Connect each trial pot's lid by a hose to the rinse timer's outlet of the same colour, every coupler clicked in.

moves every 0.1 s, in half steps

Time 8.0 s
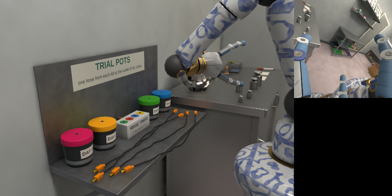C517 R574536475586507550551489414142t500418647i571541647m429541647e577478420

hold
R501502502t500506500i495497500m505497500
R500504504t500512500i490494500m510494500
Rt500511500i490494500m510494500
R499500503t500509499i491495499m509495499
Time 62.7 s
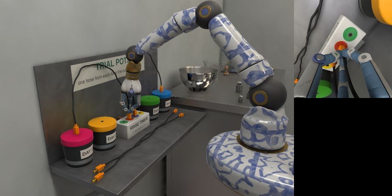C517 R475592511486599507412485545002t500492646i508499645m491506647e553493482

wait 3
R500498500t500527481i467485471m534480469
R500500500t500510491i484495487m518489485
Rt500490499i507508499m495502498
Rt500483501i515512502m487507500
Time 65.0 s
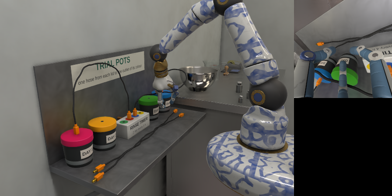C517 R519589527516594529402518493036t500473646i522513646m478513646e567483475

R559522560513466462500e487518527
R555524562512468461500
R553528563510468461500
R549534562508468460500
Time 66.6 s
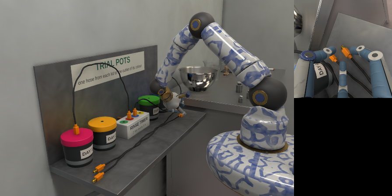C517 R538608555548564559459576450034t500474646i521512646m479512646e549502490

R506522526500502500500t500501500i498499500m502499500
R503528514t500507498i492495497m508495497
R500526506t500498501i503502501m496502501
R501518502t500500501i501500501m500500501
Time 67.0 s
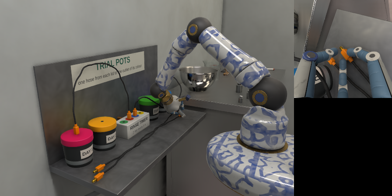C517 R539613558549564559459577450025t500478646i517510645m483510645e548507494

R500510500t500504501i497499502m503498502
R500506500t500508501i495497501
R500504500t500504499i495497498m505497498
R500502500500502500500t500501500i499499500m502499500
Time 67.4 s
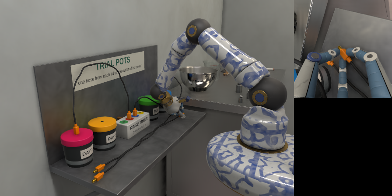C517 R539615558549564559459577450017t500484646i515508646m486507646e547508494

R500502500t500504500m500501500
Rt500506498i493497497m508497497
Rt500511495i485492492m515492492
Rt500514492i479489487m521489487
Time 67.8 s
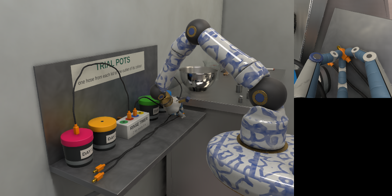C517 R539615558549564558459577451008t500491643i514505645m487504645e547508494

hold
Rt500508496i480492489
R500496500
R500490500
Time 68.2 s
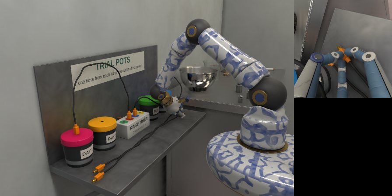C517 R539614558549564558459577451007t500493643i513504645m487504645e547508494

R500478500502502504500
R499462498503506512500t500508496i480492488
R499448498503512523500m520492488e542454487
R497436499503518535500
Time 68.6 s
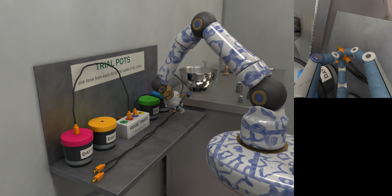C517 R539606558545569557447572455006t500493643i513504645m487504645e552502492

R494428500504522546500
R490428497501524551500
R488430496499524550500
R481432495498522548500
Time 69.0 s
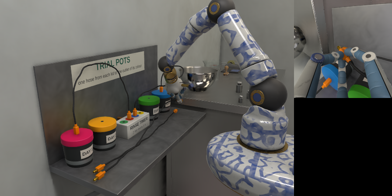C517 R536592557527581551419548467006t500494643i513504645m487504645e565489485

R474432495496522549500
R470436495494522550500
R464442495492522551500
R457448494491522551500
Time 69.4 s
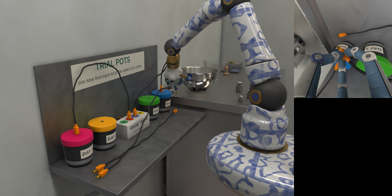C517 R528579556504589545403515480006t500494643i513504645m488504645e575482479

R449458492488522550500
R444468495488520550500
R436480498485520549500
R433492499483522548500
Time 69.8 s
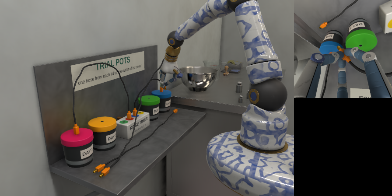C517 R515573554479590538402479496006t500494643i513504645m488504645e580480477

R434504503481524549500
R440514507482524546500
R450522509479524545500
R461522509479526545500
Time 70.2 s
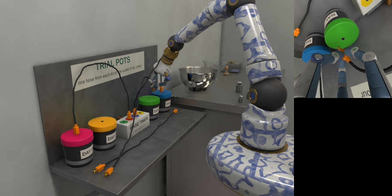C517 R503575555457584532415450518006t500494643i513504645m488504645e581483484

R474520511480524541500
R483514507483520533500
R491510506487514522500
R496506502494506511500
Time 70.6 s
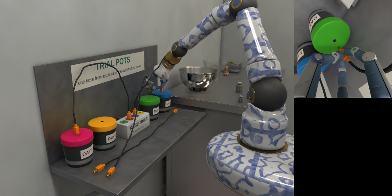C517 R499578557445578530430437534006t500493643i513504645m488504645e586487491

hold
hold
hold
R499510498496500500500
R498520496492500497500
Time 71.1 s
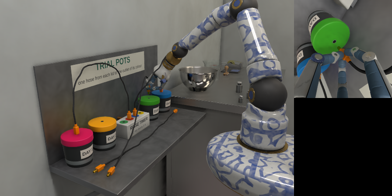C517 R499578556444578529430437535006t500493643i513504645m488504645e587488492

R497522499490500496500
R498518501490500496500
R501514502
R499510503
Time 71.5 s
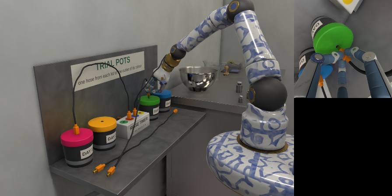C517 R499583556446581524429441539006t500493643i513504645m488504645e585490495

R496510502
R498512501
R500514500
R498516501
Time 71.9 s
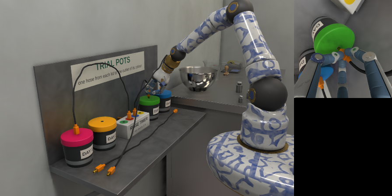C517 R499585557446581524429441538006t500494643i513504645m488505645e585491496

R498512501i479492488m519490488
hold
hold
hold
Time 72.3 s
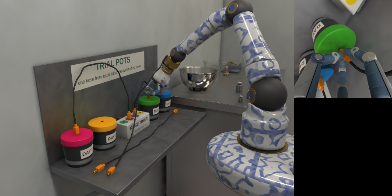C517 R499585557446581524429441538006t500494643i513505646m488505645e585491496

R497502499499500498500t500505497i484494491m515492492
R497500499498500494500t500502499i494498498m505497498
R498498501492500486500t500499500i501500500m500501500
R498494501488500477500t500499500i501501500m499501500
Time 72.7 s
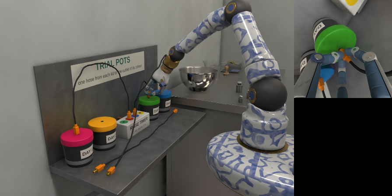C517 R499585556450584522426446540008t500493643i514505646m487505646e582491495

R496488502489500472500t500498500i501501499m499501499
R496480502489500472500t500497500i501501499m498501499e459510499
R495476504488500470500t500492501i504504500m495504500e460516508
R496478506488500470500t500488503i506506501m493506501e455524512
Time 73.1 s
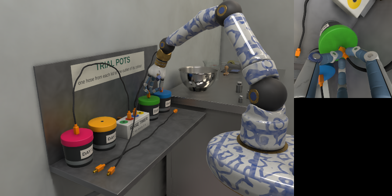C517 R499582556468594514417465543015t500489643i517506646m484506645e574493495

R491482506488500470500t500489503i506506501m495505501
R491486504489500472500t500498503i498502501m502501501
R488492503493500483500t500502501i496499500
R491496504t500504500i495498500
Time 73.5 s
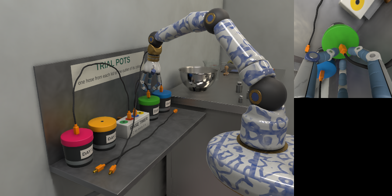C517 R498580557485599507412484545024t500481647i518510647m482510647e565499498

R496498502499500498500t500505500i495498500m505498500
Rt500505500i496498500m505498500
Rt500505500i496498500m505498500
R500500500t500505500i495498500m505497500
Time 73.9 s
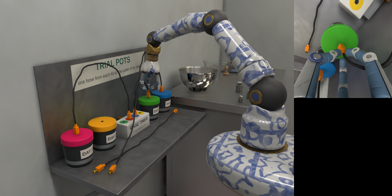C517 R497580557486599507412485545013t500487647i513507647m487508647e564500498

Rt500505500i495498500m504497500
R500502500t500505500i495498500m505497500
Rt500500499i495497500m505497500
Rt500499499i499499499m503498499
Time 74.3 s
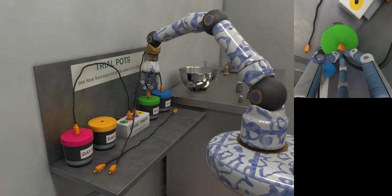C517 R497579557486599507412484545005t500491647i510506648m491506648e564500498

Rt500508497i491494495m509495495
Rt500508497
hold
hold
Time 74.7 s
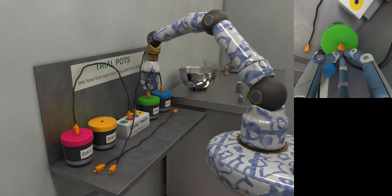C517 R497579557486599507412484545004t500492646i510506647m492505647e564500498

hold
hold
hold
R502506499
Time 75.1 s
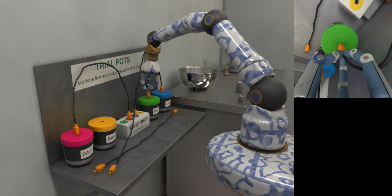C517 R497579557486599507412485545004t500492646i510506647m492505647e564500498

R504512498
R504520498
R502528499
R500528500
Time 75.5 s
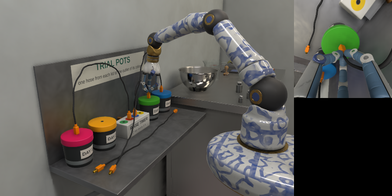C517 R498581557486599507412484545004t500492646i509506647m491505647e564500498

R499526498
R497528499t500507497i490493495m510494495
Rt500508497i489493494m511493494
R496518502i487492492m512492493
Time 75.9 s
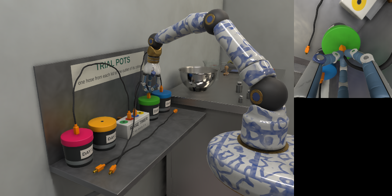C517 R498582557486599508412484545003t500494645i510506647m491507647e564500498

R496510502t500508496m513491492
R496500502t500509496i485490491m514490492
R496494500t500510495i484490490m515490491
R497494499t500511494i483490489m516489490
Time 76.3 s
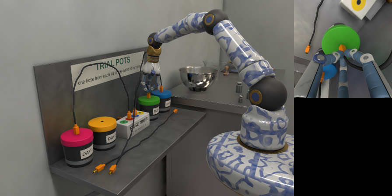C517 R498581557486599507412485545003t500493646i509505647m491506647e564500498

Rt500510495i486492491m514491491
Rt500505498i491495495m509494495
R498498501
Ri492496496m508494496
R500500500t500499499i497499497m503497497
R499502498t500489500i506504499m494503499
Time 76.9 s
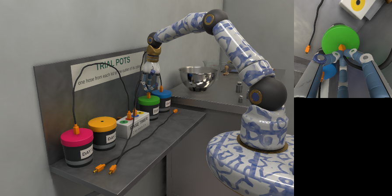C517 R498581557486599507412485545003t500493646i510505647m491506647e564500498

Rt500482500i512508499m487507499
R500498500t500484501i513508500m487507500
R502496499i512508500
R504494498i508506500
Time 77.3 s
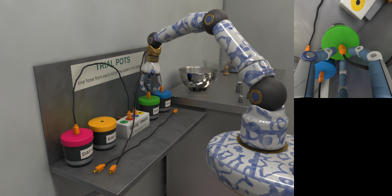C517 R498581557486599507412485545034t500475647i521512646m479512646e564500498

R510490492i506504500m499501500
R519488484
R528482463
R534480439i500501501
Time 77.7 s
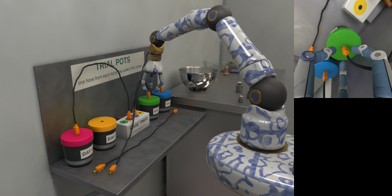C517 R501578553486599507412484545039t500474647i527515646m478513647e567495494

R528486413496496502500i498499501
R514494397490490502500i496498500
R501504392486486502500
R490510390482482503500i497498500
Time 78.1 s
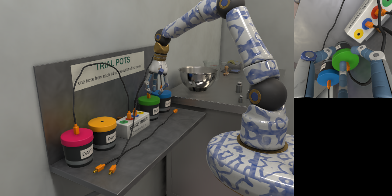C517 R505577533484599501410485540037t500474647i524514647m478513646e573485484

R482514391480480504500
R475516391479480506500
R472518393477480507500
R470518394477480507500
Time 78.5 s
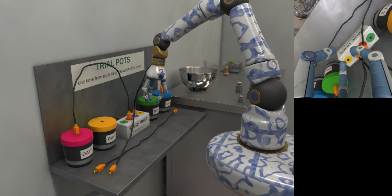C517 R501580510481597486406486530036t500474647i522513647m478513646e574483480

R466520395479480506500e494506511
R464522396480482508500
R463524398480482508500
R461524399478482509500
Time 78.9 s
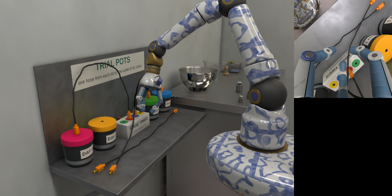C517 R493584488479593469403485519036t500474647i522513647m478513646e572484482

R459524398480482510500
R459526400480482510500
R459528400479482511500
R457530403479484513500
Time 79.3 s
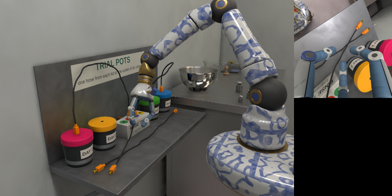C517 R485590466479586454402480509036t500474647i522513647m478513646e566490487

R455534406479484513500
R454538408481484512500
R454542417482484514500
R458546428480484515500
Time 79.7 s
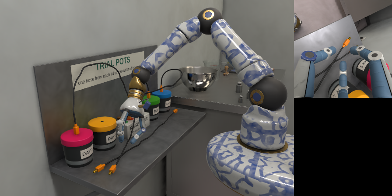C517 R476597447478577440404473500036t500474647i522513647m478513646e555500493

R465548451480484515500
R474546472482486514500
R482536488486488512500
R490524497489492511500
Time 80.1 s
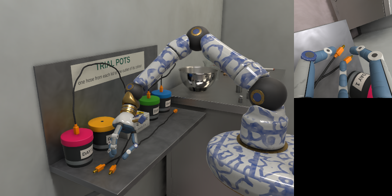C517 R470606439479566428407464494036t500474647i522513647m478513646e548516501

R496512502
hold
R502500499500500500500
hold
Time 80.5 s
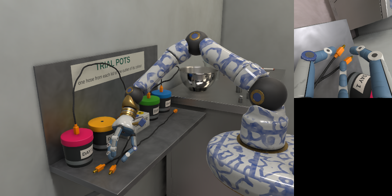C517 R470607439478564426408461494036t500474647i522513647m478513646e548519503

hold
hold
hold
R497500499t500501500i499499500
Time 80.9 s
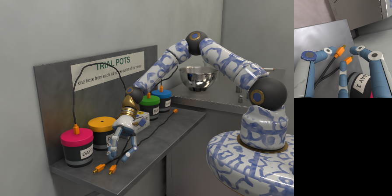C517 R470607439478564426408461494036t500474647i522513647m478513646e548519503

R489504489500498500500t500503499i496498499m503498499
R483510479500496500500t500501500i499499500m501499500
R484520481500496500500
R491528489502496499500
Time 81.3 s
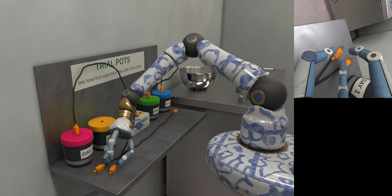C517 R467609436480564426408461491032t500475647i520512647m479512646e544522502

R497526497502496499500
R499518498t500503500i497499500m502499500
R500510500t500509500i492496500m507496500
R500506500t500512500i490494500m509494500
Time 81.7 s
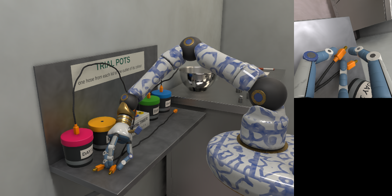C517 R467613435482565426408462490027t500479647i518511647m482512646e542525501

R500504500t500503499i496497498m503497499
R500504500t500508496i489493494m510492495
Rt500514493i483490490m517488490
Rt500517492i481489489m519486488
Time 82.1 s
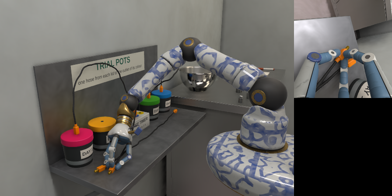C517 R467614435482565426408462489008t500486645i506503643m489510645e542525501

Ri487492492
hold
hold
R500492500i489494493
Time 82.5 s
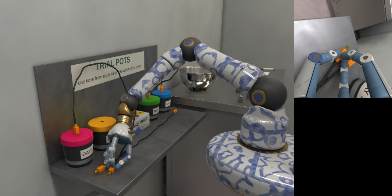C517 R467614435482564426408462490006t500486646i504502642m489510646e542525501

R501480502501498502500
R502458506507494506500t500513494i493496496m514488491
R505438513516490513500t500510495i497498498m511489493
R509422527529484518500
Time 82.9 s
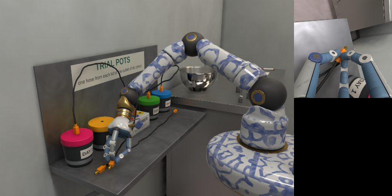C517 R467606437481567429411458484005t500486646i502501641m490510646e545518500

R513420542538478524500
R516426556543476526500t500511494i495497497m512489491
R518434566545476525500t500513494i494496496m514488491
R519446574546476522500t500514493i492495495m516486489
